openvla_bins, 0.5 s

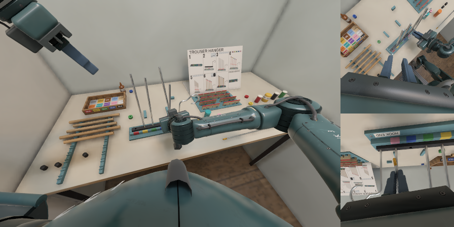R 3 10 523, -15 -19 97, -95 30 -9, 7. L -206 -119 287, 29 40 87, 74 49 -47, 24. Base. Head 3 46. Camera 1288, 0 -70 -72

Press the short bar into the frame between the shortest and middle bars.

98 135 147 134 113 150 1 128 128 128 128 128 128 55 128 128 128 128 128
